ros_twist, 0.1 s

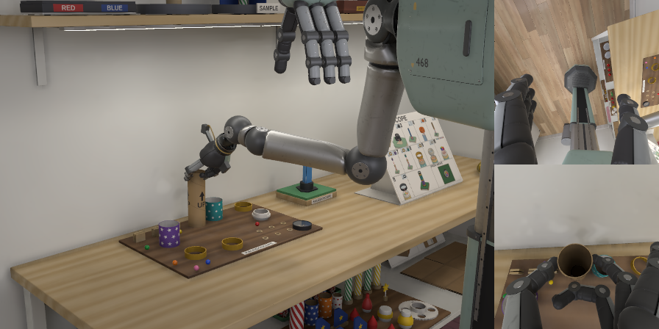R 362 -742 165, 27 -69 -67, -93 -37 0, 47, tips 0 -35 144, 23 104 128, 0 29 147, -23 -22 98. L 476 99 552, 0 0 -100, 0 -100 0, 126, tips 0 76 145, 23 -74 147, 0 -74 147, -23 -74 147. Base. Camera 894 872 634, -38 -89 -25, -92 39 0

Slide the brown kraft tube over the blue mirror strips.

right_twist: {linear: {x: 0.001, y: -0.001, z: 0.063}, angular: {x: 0.00, y: 0.00, z: 0.00}}
right_gripper: {position: 0.032}
right_thumb: {thumb_x: 0.000, thumb_y: 0.000, thumb_z: 0.000}
right_index: {index_x: 0.000, index_y: 0.000, index_z: 0.000}
right_middle: {middle_x: 0.000, middle_y: 0.000, middle_z: 0.000}
right_ring: {ring_x: 0.000, ring_y: 0.000, ring_z: 0.000}
left_twist: {linear: {x: 0.000, y: 0.000, z: 0.000}, angular: {x: 0.00, y: 0.00, z: 0.00}}
left_gripper: {position: 0.126}
left_thumb: {thumb_x: 0.000, thumb_y: 0.000, thumb_z: 0.000}
left_index: {index_x: 0.000, index_y: 0.000, index_z: 0.000}
left_middle: {middle_x: 0.000, middle_y: 0.000, middle_z: 0.000}
left_ring: {ring_x: 0.000, ring_y: 0.000, ring_z: 0.000}
cmd_vel: {linear: {x: 0.000, y: 0.000}, angular: {z: 0.00}}
